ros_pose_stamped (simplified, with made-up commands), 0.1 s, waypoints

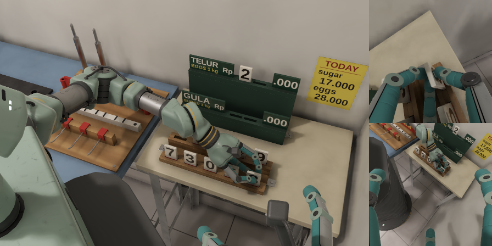R 298 -209 414, 32 68 -66, 79 -58 -21, 142, tips 0 -82 147, 71 41 147, -71 41 147. L 534 46 57, 45 -65 -62, -83 -56 0, 9, tips 0 15 147, 10 -6 146, -7 -6 147. Base. Camera 131 -311 836, 33 59 -74, 84 -54 -5
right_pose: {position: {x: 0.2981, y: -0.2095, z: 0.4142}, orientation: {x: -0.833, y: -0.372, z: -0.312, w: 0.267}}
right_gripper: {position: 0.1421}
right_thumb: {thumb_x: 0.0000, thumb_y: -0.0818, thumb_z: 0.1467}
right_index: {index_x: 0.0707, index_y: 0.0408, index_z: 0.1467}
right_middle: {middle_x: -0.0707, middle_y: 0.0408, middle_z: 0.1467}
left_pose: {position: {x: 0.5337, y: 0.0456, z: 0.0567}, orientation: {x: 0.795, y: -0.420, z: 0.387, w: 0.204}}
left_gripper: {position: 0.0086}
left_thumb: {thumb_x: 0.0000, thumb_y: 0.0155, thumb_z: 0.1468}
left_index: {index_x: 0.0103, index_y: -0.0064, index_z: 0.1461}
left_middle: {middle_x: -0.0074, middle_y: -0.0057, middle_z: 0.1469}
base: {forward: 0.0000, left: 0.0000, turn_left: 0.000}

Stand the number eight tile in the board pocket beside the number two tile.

right_pose: {position: {x: 0.2980, y: -0.2088, z: 0.4144}, orientation: {x: -0.832, y: -0.372, z: -0.312, w: 0.266}}
left_pose: {position: {x: 0.5337, y: 0.0456, z: 0.0573}, orientation: {x: 0.795, y: -0.420, z: 0.388, w: 0.204}}
left_gripper: {position: 0.0111}
left_thumb: {thumb_x: 0.0000, thumb_y: -0.0093, thumb_z: 0.1323}
left_index: {index_x: -0.0168, index_y: 0.0102, index_z: 0.1249}
left_middle: {middle_x: 0.0181, middle_y: 0.0114, middle_z: 0.1248}
base: {forward: 0.0002, left: 0.0004, turn_left: 0.000}
